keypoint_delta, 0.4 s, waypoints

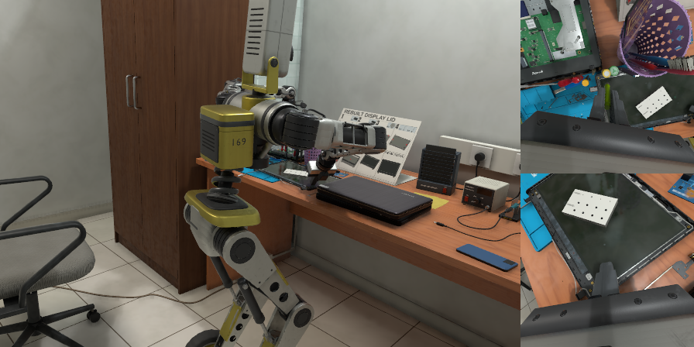R 241 548 1727, -20 77 61, 95 1 30, 0. L 164 428 2036, 14 99 4, 33 -1 -94, 10. Base. Camera 1320, 1 29 96, 100 -4 0

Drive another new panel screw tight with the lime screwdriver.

R500502500500500499500500499 L500502500497500510504500491 B500500499
